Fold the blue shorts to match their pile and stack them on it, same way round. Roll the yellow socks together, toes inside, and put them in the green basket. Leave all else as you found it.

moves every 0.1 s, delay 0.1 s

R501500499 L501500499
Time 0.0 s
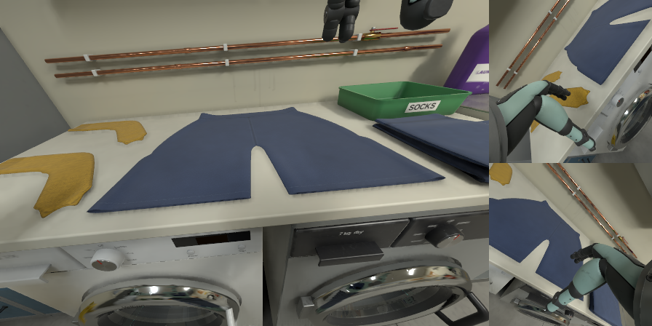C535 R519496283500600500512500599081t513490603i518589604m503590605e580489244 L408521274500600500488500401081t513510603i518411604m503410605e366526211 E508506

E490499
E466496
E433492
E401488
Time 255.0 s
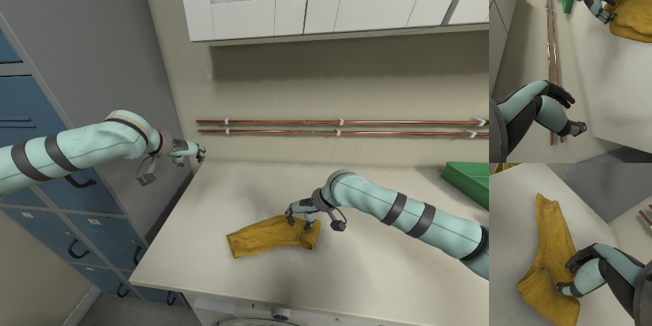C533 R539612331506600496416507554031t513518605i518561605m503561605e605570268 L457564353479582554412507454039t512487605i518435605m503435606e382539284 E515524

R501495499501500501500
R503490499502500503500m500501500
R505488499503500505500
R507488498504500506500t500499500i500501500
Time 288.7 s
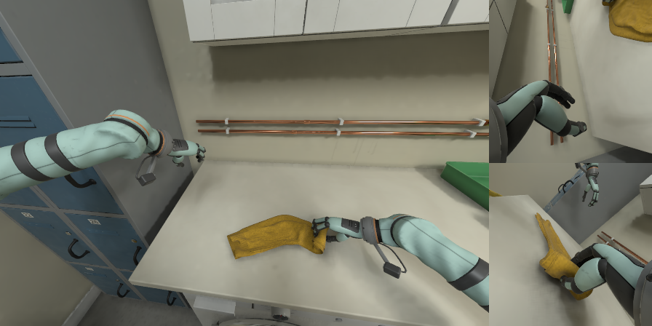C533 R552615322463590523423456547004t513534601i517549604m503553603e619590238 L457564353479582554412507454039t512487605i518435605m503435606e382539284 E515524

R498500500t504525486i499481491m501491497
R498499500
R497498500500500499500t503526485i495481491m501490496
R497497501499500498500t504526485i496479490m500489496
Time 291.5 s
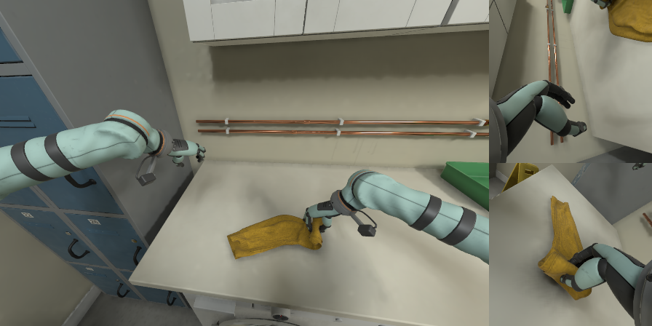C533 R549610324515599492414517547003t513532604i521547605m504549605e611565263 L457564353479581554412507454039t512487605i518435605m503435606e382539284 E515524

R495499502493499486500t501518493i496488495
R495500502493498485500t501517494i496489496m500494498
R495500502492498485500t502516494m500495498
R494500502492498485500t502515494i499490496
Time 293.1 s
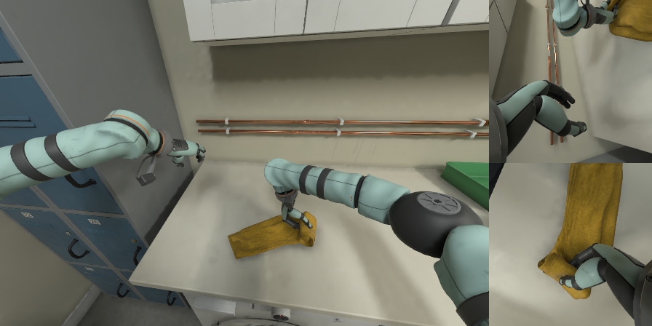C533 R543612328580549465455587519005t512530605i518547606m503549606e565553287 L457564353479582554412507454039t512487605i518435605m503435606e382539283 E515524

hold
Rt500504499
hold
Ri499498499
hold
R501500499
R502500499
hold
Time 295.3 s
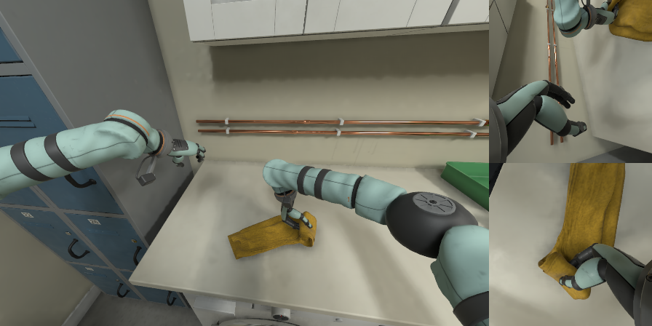C533 R544612329579551466453586520006t512530605i518548606m503549605e566554287 L457564353479582554412507454039t512487605i518435605m503435606e382539283 E515524

R500500499503499507500i500502500m500501500
R500501499504499508500t501494499i500507499m500506500
R499501499504499508500t501497500i500503500m500502500
R499500500504499510500t501493500i500507500m500506500
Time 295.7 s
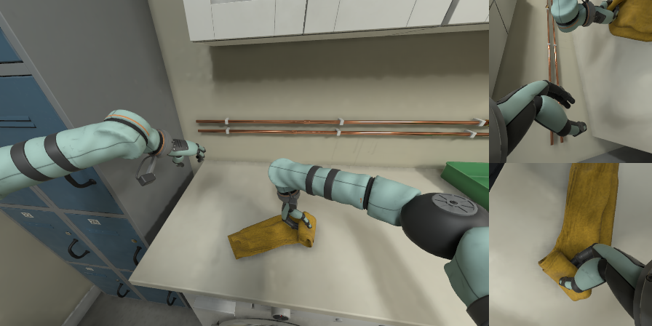C533 R543612329574560470444580523012t513527604i518552605m503552605e573554286 L457564353479582554412507454039t512487605i518435605m503435606e382539283 E515524

R499499500504500512500t500497500i500502500m500503500
R498499500505500514500t500495500i500505500m500507500
R497499500506500516500t500498500i500502500m500503500
R496500500506500516500t500495500i500505500m500506500
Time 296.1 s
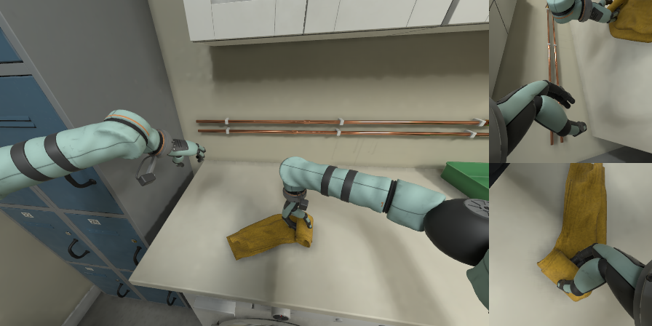C533 R542612329561576476430566528022t513522604i518557605m503557605e583556283 L457564353479582554412507454039t512487605i518435605m503435606e382539283 E515524

R496500500507500516500t500498500i500502500m500502500
R497499500507500517500t500495500i500505500m500505500
R499499500506500517500
R500499499506500516500
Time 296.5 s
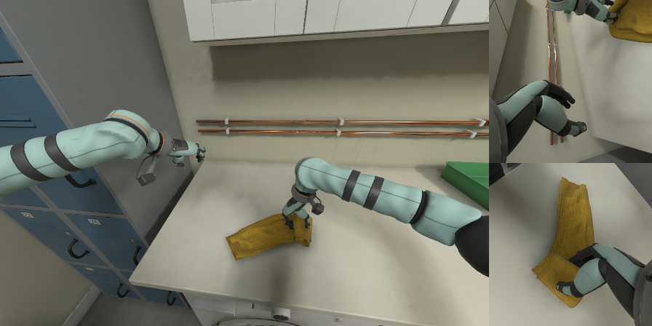C533 R539613330540591484416542534030t513518604i518561605m503561605e593562278 L457564353479582554412507454039t512487605i518435605m503435606e382539283 E515524

R500499499506500516500
R500499499506500517500
R500499499506500517500t500499500
R501499498506500516500
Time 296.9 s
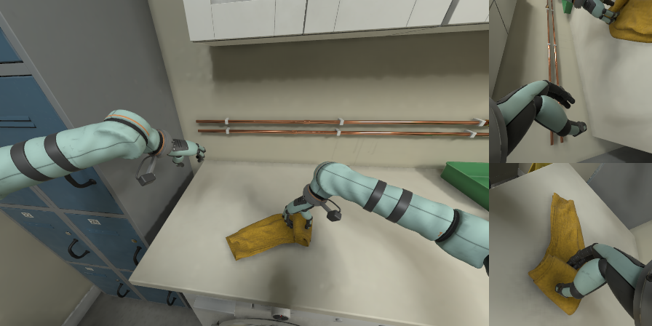C533 R538612331512599495408513537034t513516604i518563605m503563605e601569271 L457564353479582554412507454039t512487605i518435605m503435606e382539284 E515524

R502498498507500516500t500501500
R502499498507500517500t500508499i500495499m500498499
R503499498506500517500t501517497i500489498m500495499
R504499498506500516500t503528491i499482495m500490497
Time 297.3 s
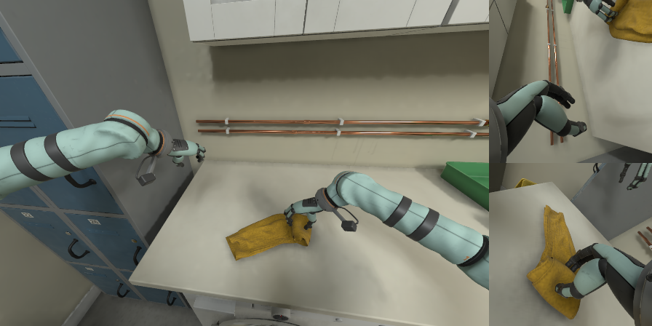C533 R538611331490599504408489537030t513519604i518561605m503562605e607579263 L457564353479582554412507454039t512487605i518435605m503435606e382539284 E515524

R505499497506500515500t504533485i499478492m500487496
R504500497505500513500t503525488i499482493m500488497
R503500498504500509500t502513494i500488496m500494499
R502500498502500505500t501507498i501491498m501497500
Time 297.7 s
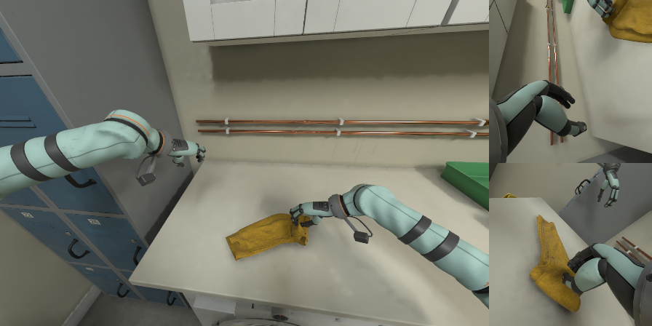C533 R539611330470594512412467535003t514536600i516552603m503552603e609587256 L457564353479582554412507454039t512487605i518435605m503435606e382539284 E515524

Rt500502500i501494499m501499501
Rt500500502i500496500
Rt499498502i500497500m500499501
Rt499498501i500498500
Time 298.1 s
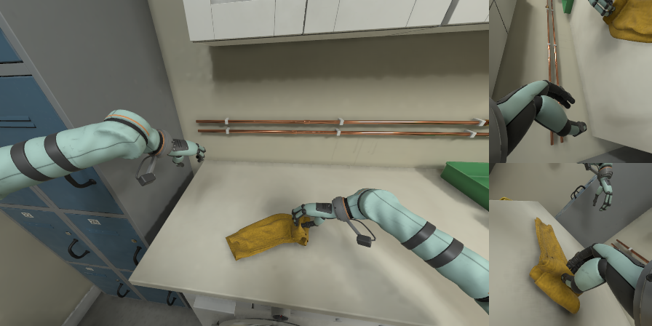C533 R540611330467593513413465535006t513533603i518550605m504552604e609587255 L457564353479582554412507454039t512487605i518435605m503435606e382539284 E515524

Rt500498501
Rt500498501i500499500
Rt500498501
Ri500501500
hold
R499500499499500498500t500499500m500501500
R499500500498500495500t500498500
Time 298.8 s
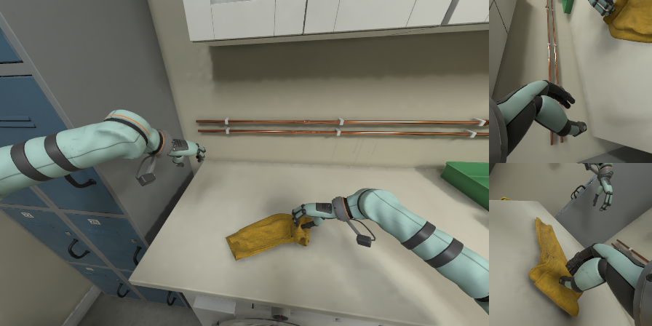C533 R540611330468594512413466535009t513530604i518551605m504552605e609587256 L457564353479582554412507454039t512487605i518435605m503435606e382539284 E515524

R499499500497500491500t500494501i500505501m500504501
R499499499495500487500t500496501i500503501m500502501
R499500499494500485500t500495500i500503500m500502500
R499500500494500484500t500499500i500499500m500499500
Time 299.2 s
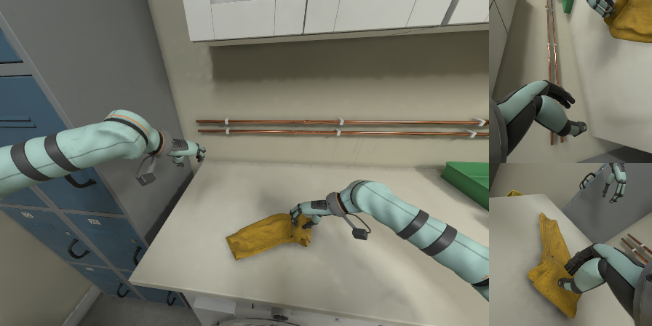C533 R540611330486599505408485537017t513525605i518554605m504554605e608579261 L457564353479581554412507454039t512487605i518435605m503435606e382539284 E515524

R499499500494500484500i500499500m499500500
R499499500494500485500t500499500i500501500m500501500
R499500499495500487500
R500500499497500490500t500499500i500501500m500501500
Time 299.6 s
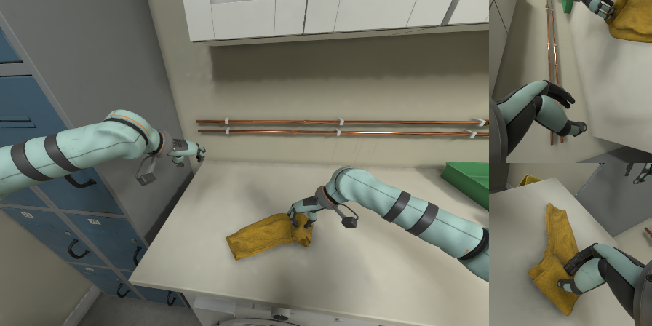C533 R540611330508600496408509537018t513524604i518554605m503555605e604570268 L457564353479582554412507454039t512487605i518435605m503435606e382539284 E515524

R502500499498500494500t500497500i500503500m500503500
R502500498t500499500i500501500m500501500
R503500497500499499500t500495500i500505500m500505500
R504500498t500499500i500502500m500501500
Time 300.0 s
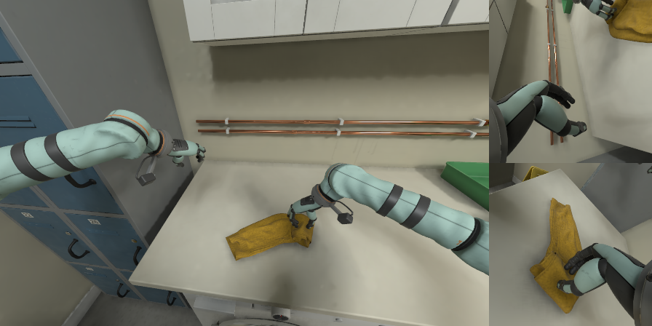C533 R541611330514599495408515536023t513522604i518557605m503557605e603568270 L457564353479582554412507454039t512487605i518435605m503435606e382539284 E515524

R503501498500500499500t500494500i500506500m500505500
R503501498t500498500i500502500m500502500
R504501498500500501500t500494500i500505500m500505500
R505501497501500504500t500498500i500502500m500503500
